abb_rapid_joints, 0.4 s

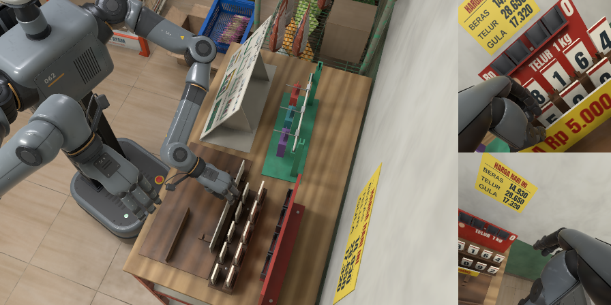R joints 86 65 -35 83 -107 101 -148, 587 -186 524, 0 0 -100, 100 0 0, 96, tips 17 -13 122, 29 106 123, 6 107 125, -18 107 121. L joints 59 36 -82 95 8 -80 101, 647 42 108, 30 10 -95, -92 -23 -32, 18, tips 17 -30 123, 25 -64 124, 6 -64 124, -13 -41 67. Torso joints 682. Camera 971 -327 1323, -30 37 -88, 79 61 -2
T_ROB_R: MoveAbsJ [85.8,64.6,-34.9,83.2,-107.4,100.8,-148.5], vmax, fine, tool0;
T_ROB_R: g_MoveTo 96.0;
T_ROB_R: Set_thumb [16.8,-12.7,121.9];
T_ROB_R: Set_index [29.1,106.0,123.5];
T_ROB_R: Set_middle [5.6,107.0,124.6];
T_ROB_R: Set_ring [-18.0,106.8,121.1];
T_ROB_L: MoveAbsJ [58.8,35.6,-81.5,94.7,8.5,-79.6,101.3], vmax, fine, tool0;
T_ROB_L: g_MoveTo 17.8;
T_ROB_L: Set_thumb [17.0,-29.6,123.3];
T_ROB_L: Set_index [25.1,-64.0,124.4];
T_ROB_L: Set_middle [5.6,-63.8,124.2];
T_ROB_L: Set_ring [-13.1,-40.5,66.9];
Set_torso [682.3];

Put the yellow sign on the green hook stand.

T_ROB_L: MoveAbsJ [57.6,34.0,-83.9,90.7,6.6,-76.8,103.6], vmax, fine, tool0;
T_ROB_L: g_MoveTo 16.9;
T_ROB_L: Set_thumb [16.9,-31.4,123.3];
T_ROB_L: Set_index [25.0,-62.0,124.4];
T_ROB_L: Set_middle [5.6,-61.9,124.2];
T_ROB_L: Set_ring [-13.2,-40.5,67.0];
